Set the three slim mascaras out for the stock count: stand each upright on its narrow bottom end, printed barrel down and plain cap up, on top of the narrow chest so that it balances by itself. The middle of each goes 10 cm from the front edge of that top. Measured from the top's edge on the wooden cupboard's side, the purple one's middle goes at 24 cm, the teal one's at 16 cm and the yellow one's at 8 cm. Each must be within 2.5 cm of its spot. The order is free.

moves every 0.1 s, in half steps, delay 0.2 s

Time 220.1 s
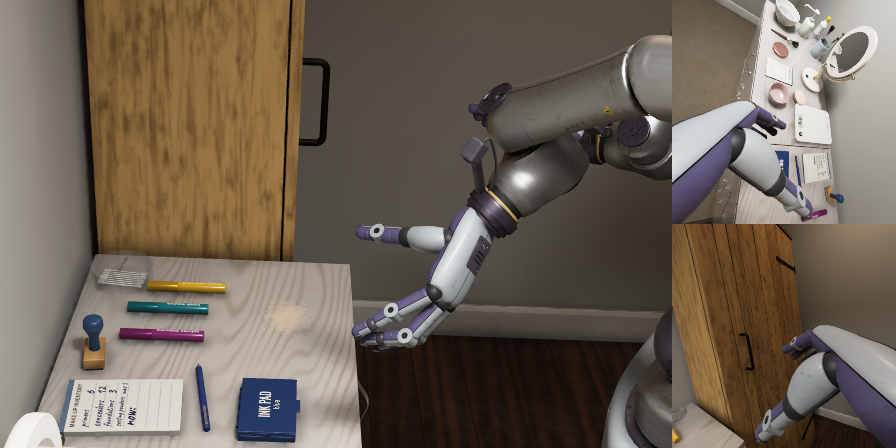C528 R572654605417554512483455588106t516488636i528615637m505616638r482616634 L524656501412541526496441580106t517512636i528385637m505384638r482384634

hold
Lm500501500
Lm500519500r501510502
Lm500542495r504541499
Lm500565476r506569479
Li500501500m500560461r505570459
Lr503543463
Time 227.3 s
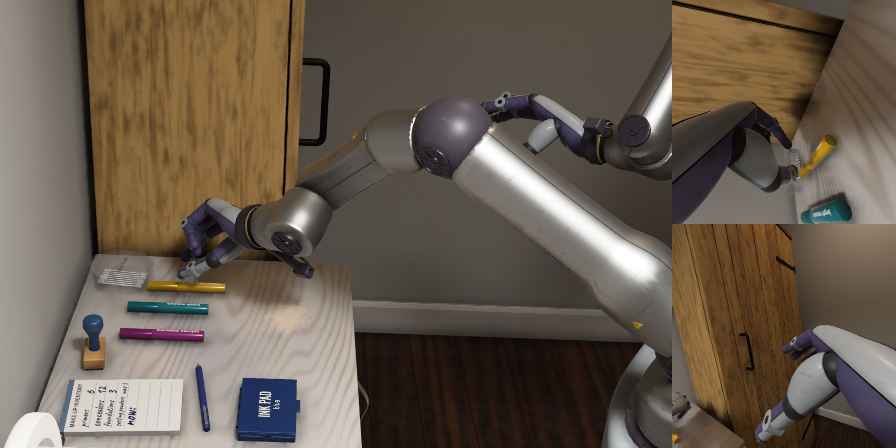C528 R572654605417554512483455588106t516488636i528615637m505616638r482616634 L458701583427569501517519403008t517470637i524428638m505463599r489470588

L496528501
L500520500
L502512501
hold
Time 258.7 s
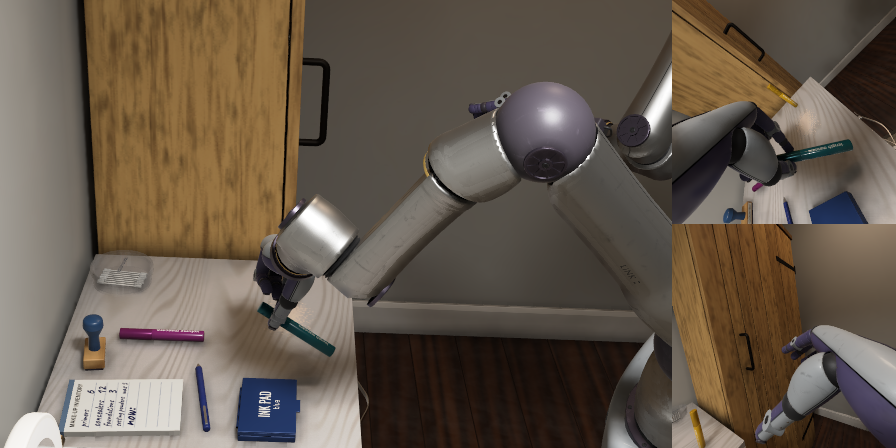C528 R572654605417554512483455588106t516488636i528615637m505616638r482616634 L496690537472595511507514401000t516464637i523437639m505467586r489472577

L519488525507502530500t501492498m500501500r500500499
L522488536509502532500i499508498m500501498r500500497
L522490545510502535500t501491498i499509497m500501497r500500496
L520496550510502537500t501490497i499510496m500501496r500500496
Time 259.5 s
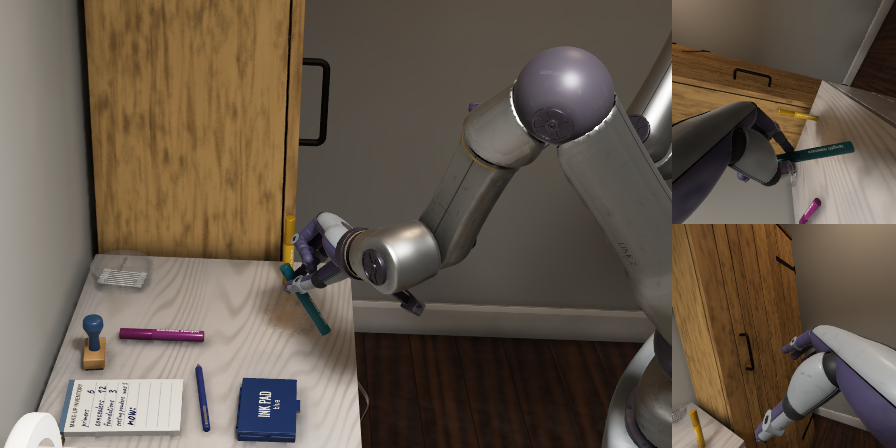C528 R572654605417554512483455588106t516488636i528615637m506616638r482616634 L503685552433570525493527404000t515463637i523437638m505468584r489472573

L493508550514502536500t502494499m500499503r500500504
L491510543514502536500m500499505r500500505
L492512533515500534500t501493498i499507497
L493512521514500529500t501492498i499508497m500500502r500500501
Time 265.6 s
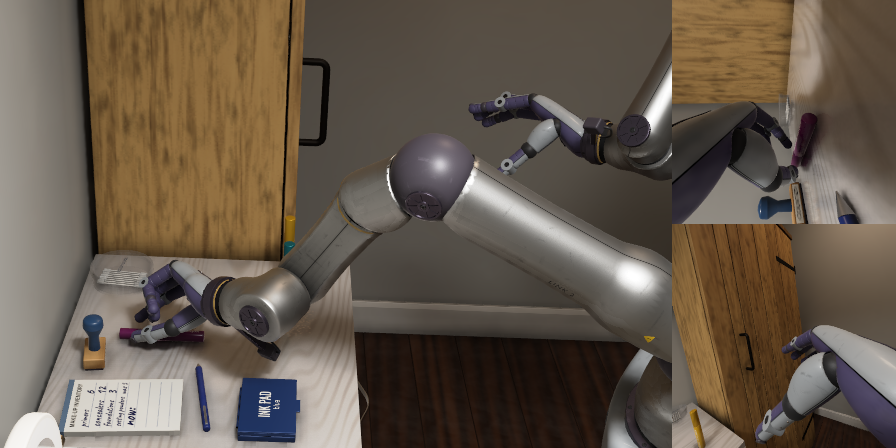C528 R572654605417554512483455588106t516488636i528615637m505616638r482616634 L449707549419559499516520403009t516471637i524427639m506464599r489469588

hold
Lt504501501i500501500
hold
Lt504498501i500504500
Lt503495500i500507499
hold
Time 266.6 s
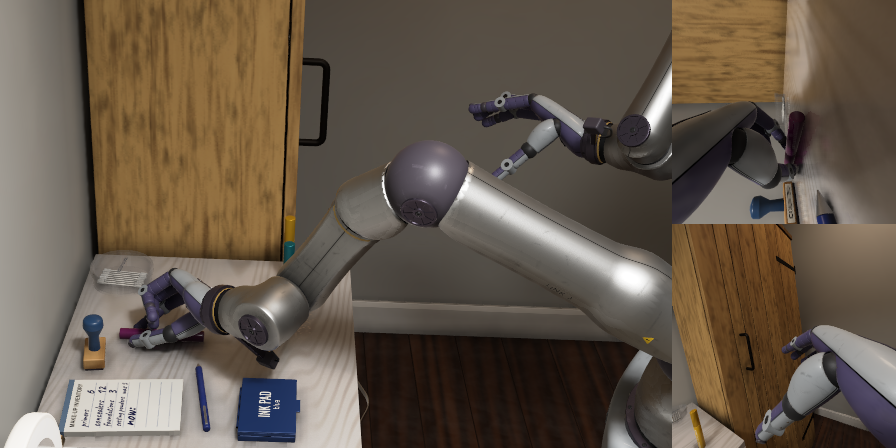C528 R572654605417554512483455588106t516488636i528615637m505616638r482616634 L448709548419559499516520403001t514466637i524434638m506464599r489469588

Lt501493499i499508499
Lt502495499i500505498m500501499
Lt502491497i499508496m500502495r500501496
Lr500502495
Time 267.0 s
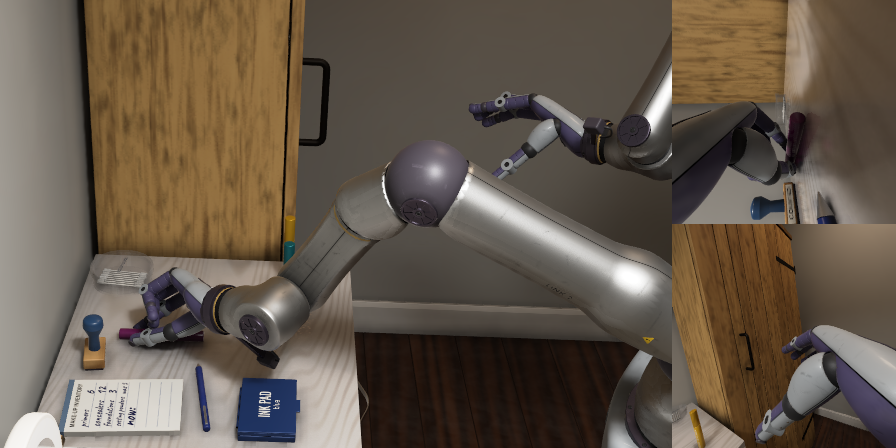C528 R572654605417554512483455588106t516488636i528615637m505616638r482616634 L449709549419558499516521403000t515464638i523436640m505463599r489469588

L506502500500500492500t502490497i499510497m500502495r500502495
L515500498501500484500m500502495r500501495
L530498497500502475500m500502495r500501495
L542498494500502466500m500502495r500501495
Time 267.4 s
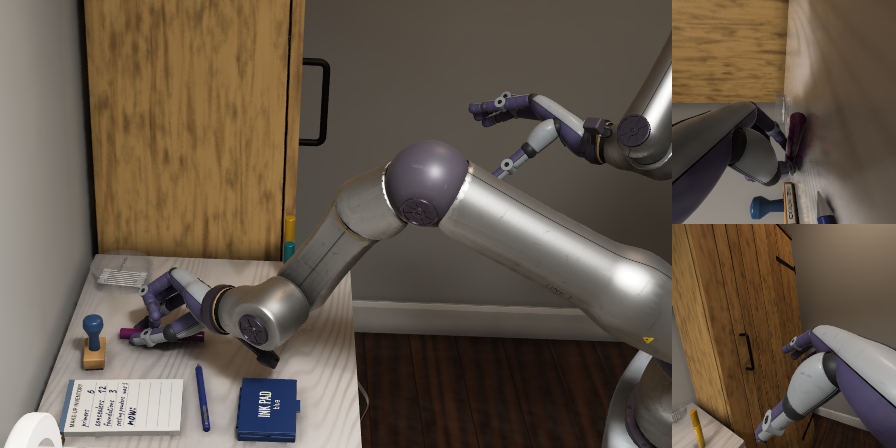C528 R572654605417554512483455588106t516488636i528615637m506616638r482616634 L449709548420560499517521404000t515463637i523437639m505464597r489471584

L553498491501502463500t501491498m500502495r500501495
L559500487501500463500m500502495r500501495
L561500486501500463500
L563502486502502461500m500502495r500500497
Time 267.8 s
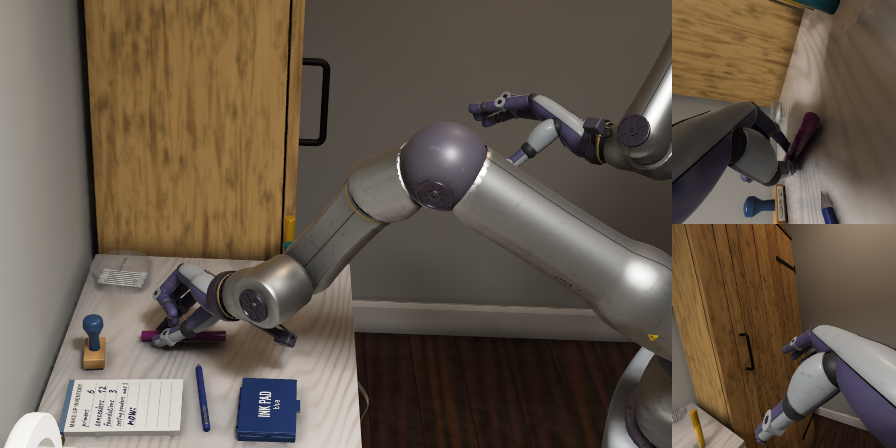C528 R572654605417554512483455588106t516488636i528615637m506616638r482616634 L458709547435576500520517404000t515463637i523437639m506465593r489472578

L561502486501502463500
L557504486501502465500
L548504488501502469500m500502495r500499498
L541506490500502473500
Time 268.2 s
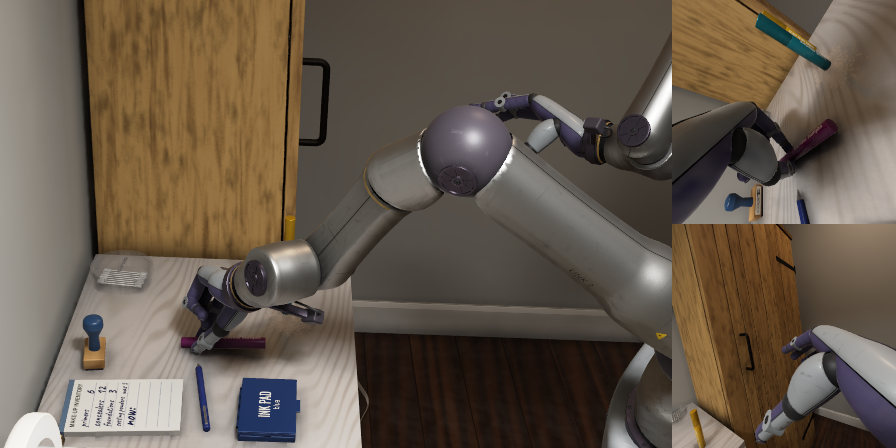C528 R572654605417554512483455588106t516488636i528615637m505616638r482616634 L472708544457590501523512404000t515463637i523437639m505466591r489472574

L537506490502502473500
L534506492502502473500
L532506491502502473500t503491498m500501495
L530506493503502471500
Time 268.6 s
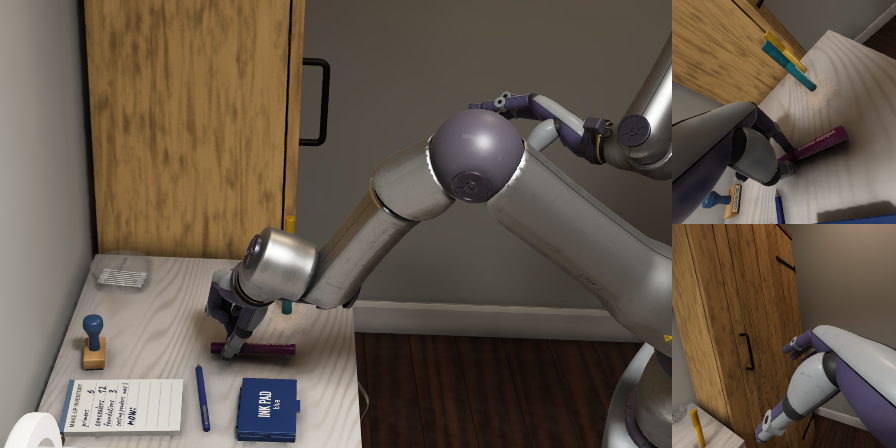C528 R572654605417554512483455588106t516488636i528615637m506616638r482616634 L481708542476597501525507403000t514463637i523437639m506466590r489472572

L530508491502500467500
L528510490501500465500
L524510491502502461500t504491498m500501495
L519510491502502461500
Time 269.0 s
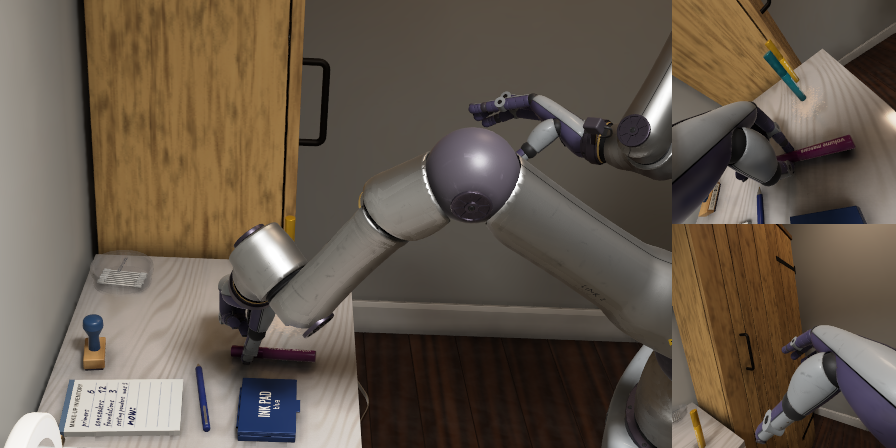C528 R572654605417554512483455588106t516488636i528615637m505616638r482616634 L488708541496600502526503403000t513463637i523437639m505466588r489472572

L513512493502502461500
L508512494502502461500
L506514495501502465500t505492498m500502497
L503514499501502471500
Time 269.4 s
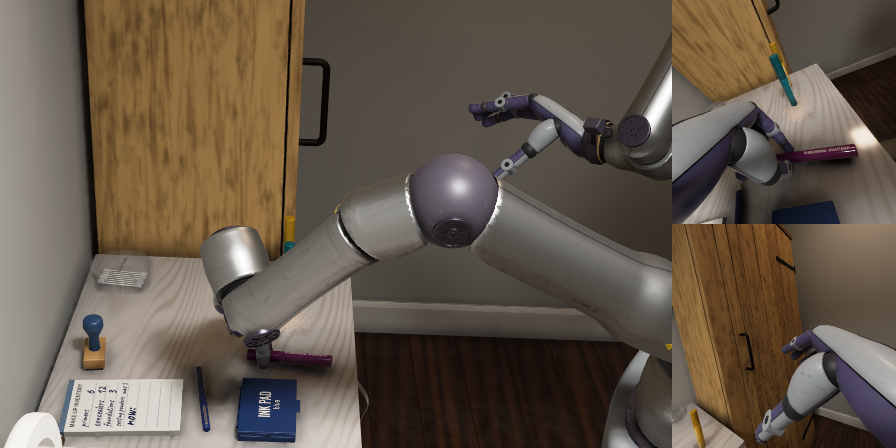C528 R572654605417554512483455588106t516488636i528615637m505616638r482616634 L492708539522597503525498403000t513462637i523437639m505466585r489472572

L504514499500500481500
L504514499500500492500
hold
L506512500
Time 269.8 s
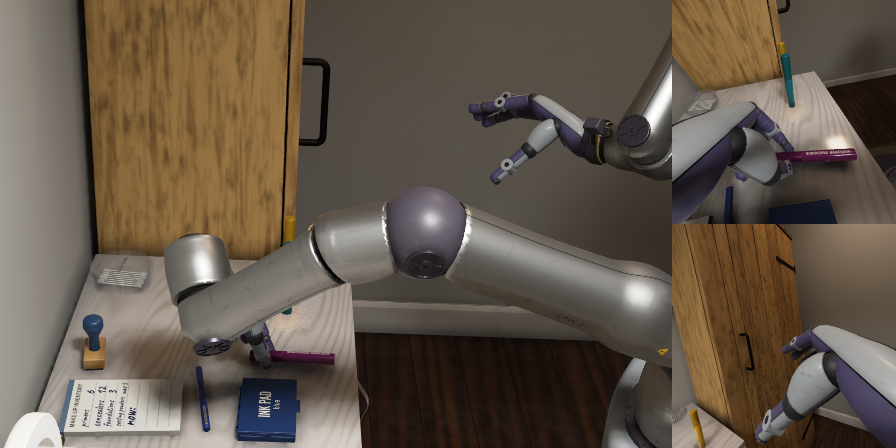C528 R572654605417554512483455588106t516488636i528615637m505616638r482616634 L492708539541591503524493403000t514461636i523437639m505467584r489472572

hold
hold
L506502500500504506500i499512496m500501498
L508492500501506517500m500501497
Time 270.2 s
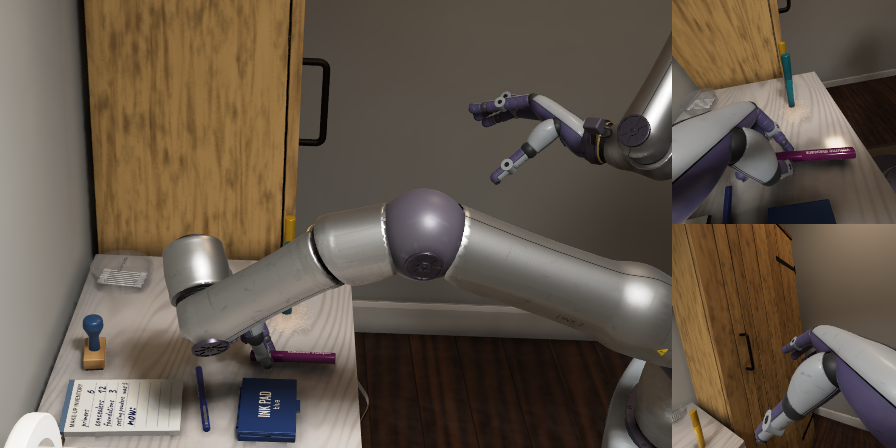C528 R572654605417554512483455588106t516488636i528615637m505616638r482616634 L492708539541591503524493403000t515461636i524436639m505467584r489472572

L510478501502508528500i499513495m500501496r500500499
L508466500502508534500i499511496m500500497
L508460502503510537500t503492498i499510496m500500499
L506458502503510537500t503494499i500507498m500500502r500500502
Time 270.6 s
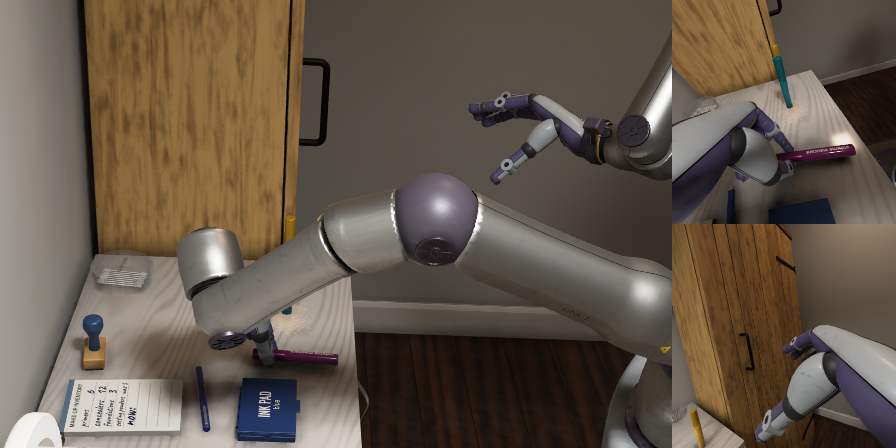C528 R572654605417554512483455588106t516488636i528615637m506616638r482616634 L493707539530595502521495402000t515463637i523437639m506468582r489472572

L508458502503508537500m500500505r500500504
L510458503505508537500m500499505r500500505
L511460504505510537500m500499505r500500504
L511464504506510535500
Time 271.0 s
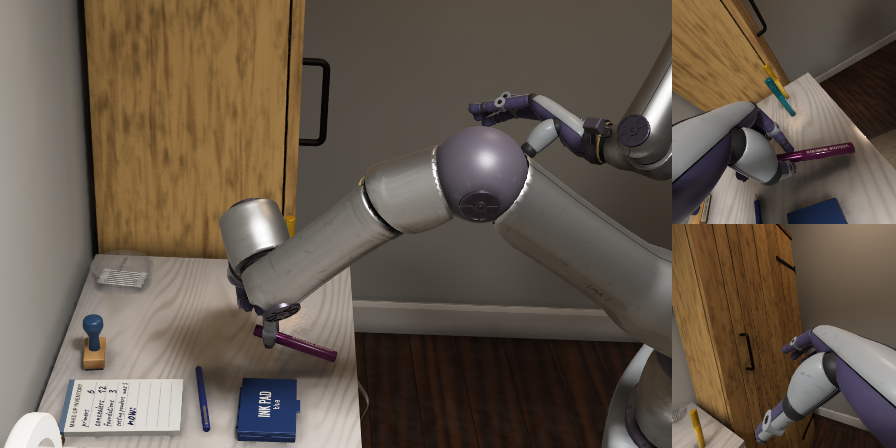C528 R572654605417554512483455588106t516488636i528615637m505616638r482616634 L494698539503600503514502401000t516464637i523437639m505468582r489472573

L511472505506508533500
L511478505507506532500t501493498m500500502r500500502
L513482506506506529500
L513486506506506527500
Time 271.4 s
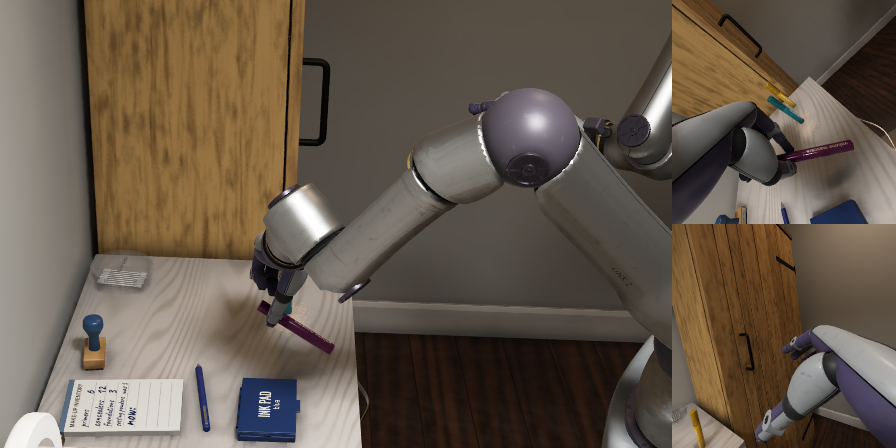C528 R572654605417554512483455588106t516488636i528615637m505616638r482616634 L495691540478597508506509401000t516464637i523437639m506467586r489472577

L513486506506506529500t501492498i500508497m500500501r500500499
L512486508507506532500t501491498i499509497m500500499r500500498
L513488511508506534500t501490498i499510497m500500498r500500496
L513490511510506537500t501489497i499510496m500501496r500500496
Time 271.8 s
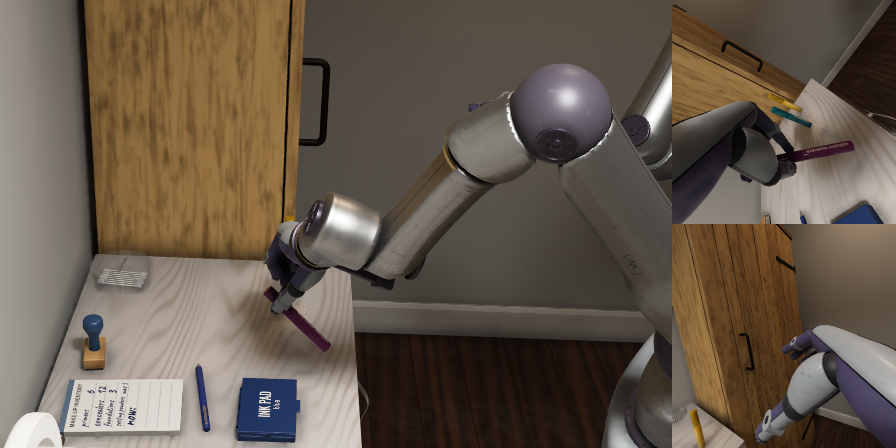C528 R572654605417554512483455588106t516488636i528615637m505616638r482616634 L498687542458590514499515401000t516464637i523437639m505467587r489472578

L512492510510508537500i499511496m500501495r500500496
L509496511510508535500m500501495r500500496
L509498511512506535500t502491498i499509497
L505502510514506536500t502493499i499507498m500500499r500500499
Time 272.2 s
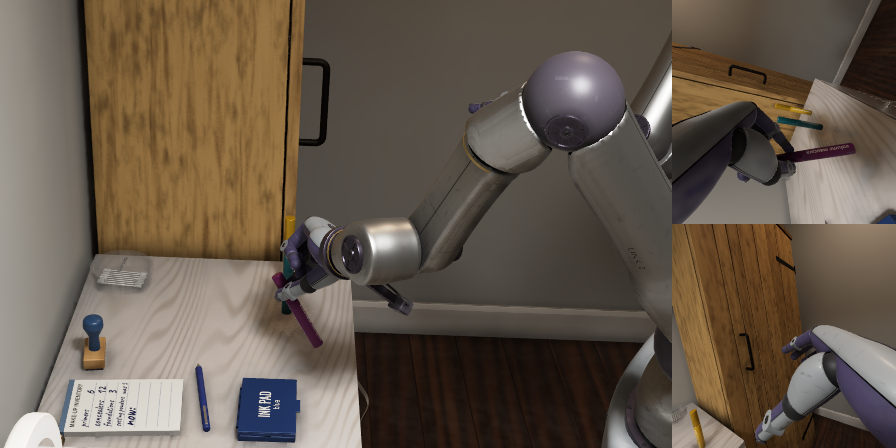C528 R572654605417554512483455588106t516488636i528615637m505616638r482616634 L500684544438575523489521403000t515463637i523438639m505467584r489472574

L503506509514506536500t502494499m500500503r500500503
L501510511514506536500m500500505r500500505
L501512509515506534500t502493498m500500505r500500505
L501514504515506532500
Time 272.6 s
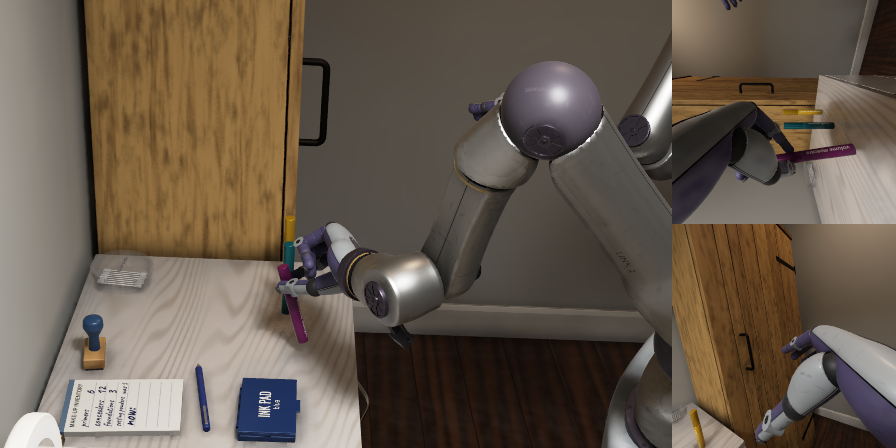C528 R572654605417554512483455588106t516488636i528615637m505616638r482616634 L501684547422554533479526406000t515464638i523437639m506467582r489472572

L501512503514504528500
L500510500512504523500
L500508500507502513500
Lm500499503r500500501
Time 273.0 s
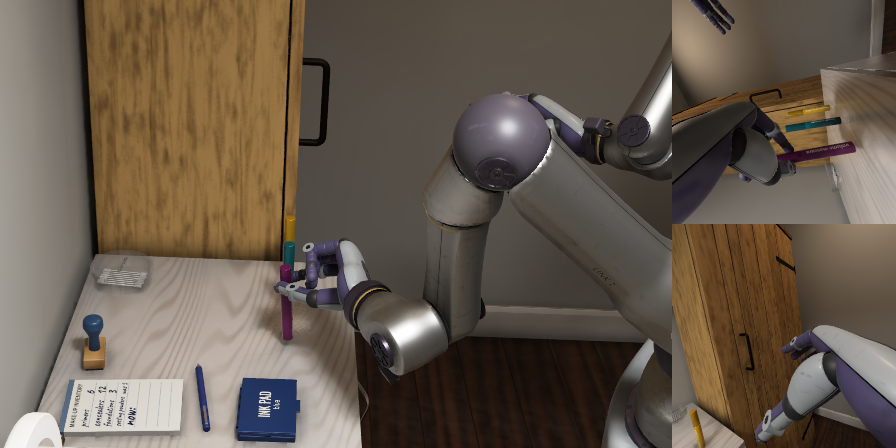C528 R572654605417554512483455588106t516488636i528615637m505616638r482616634 L500685548414530540468530410000t515464637i523437639m506468585r489472577

hold
hold
hold
L501508503494500500500t501492498
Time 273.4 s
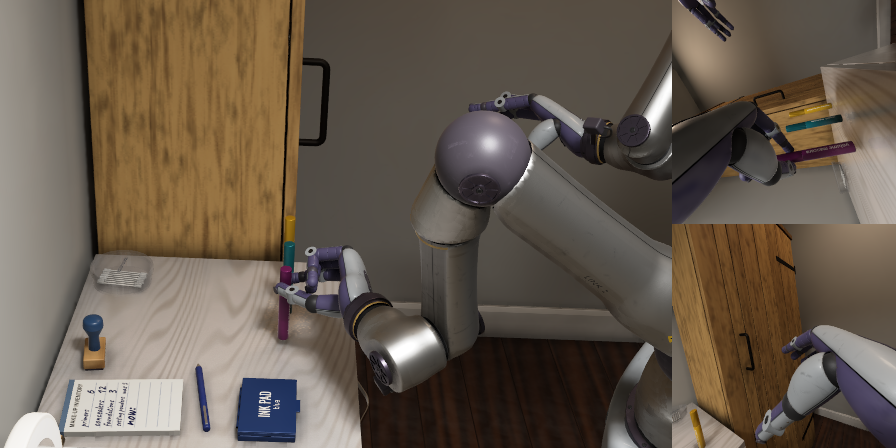C528 R572654605417554512483455588106t516488636i528615637m505616638r482616634 L500686549412524542466531411000t515464637i523437639m506467586r489472577

L503516503489502501500
L501516503m500500501
L500510500496500499500r500500499
hold
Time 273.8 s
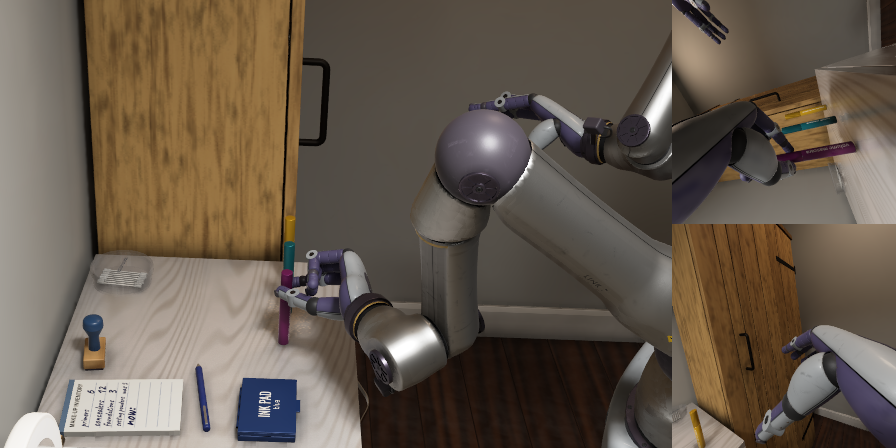C528 R572654605417554512483455588106t516488636i528615637m505616638r482616634 L501688549413526541465526410000t515464637i523437639m506467586r489472577

Lt502491498i500509497m500501500
L500504500t502490497i499510496m500501498r500500498
Lt502489497i499511496m500501496r500500496
Lt501491498i499509497r500500497
L500502500t501497499i500503499m500501500r500500501
L500500500t500501500i500499500m500500502r500500503
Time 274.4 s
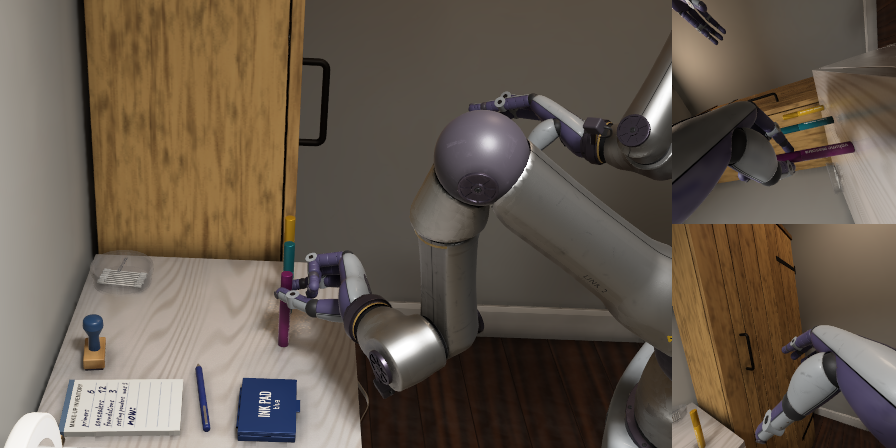C528 R572654605417554512483455588106t516488636i528615637m505616638r482616634 L501689549413526541465526410000t514463637i523437639m506467584r489472574

Lt500502500i500499500
Lt500502500i500498500
Lt500503500i500498500
Lt501505500i501493500m500499503r500500502
Lt501507500i501491500m500499504r500499507
Lt501504500i500494499m500497509r500498509
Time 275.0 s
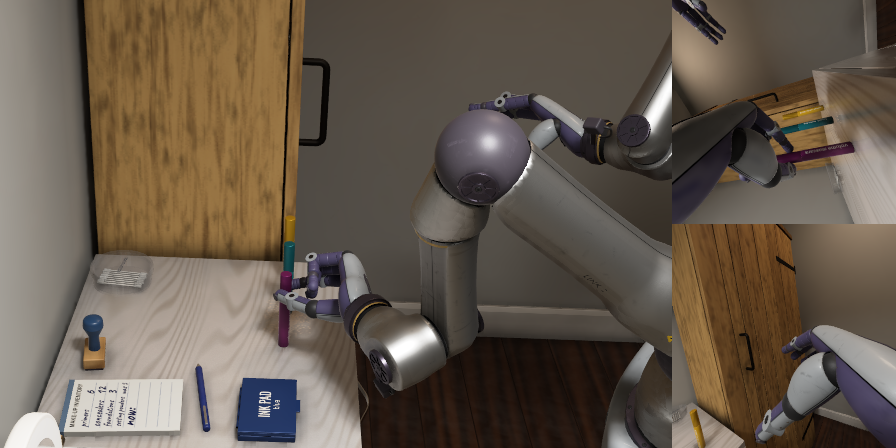C528 R572654605417554512483455588106t516488636i528615637m505616638r482616634 L501689549413527541466526410000t515467637i524434639m506467586r489472576

Lt501501500m500497509r500498508
Lm500498508r500499505
L502498501t501500500i500499500r500499503
L507486498501500498500t501502500i500498500
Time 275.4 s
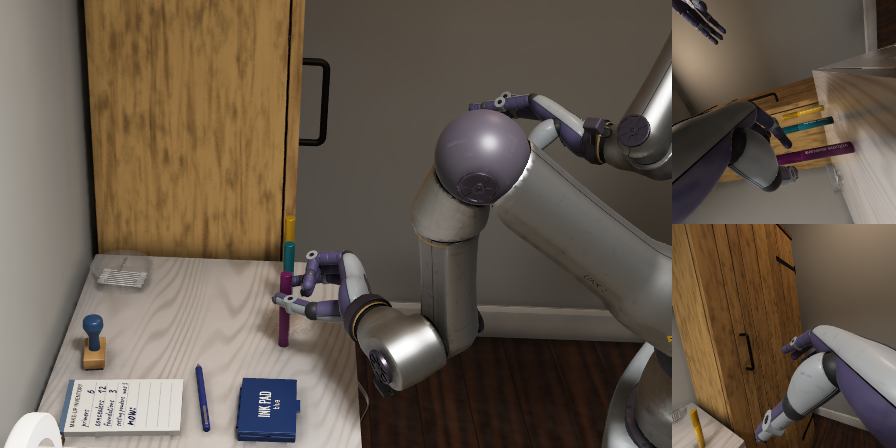C528 R572654605417554512483455588106t516488636i528615637m505616638r482616634 L501689549413527541466526410009t516471637i524427638m506464595r489470586

L510470495497498495500
L509444490493498487500m500499501
L507422490492498479500
L505414489487496473500
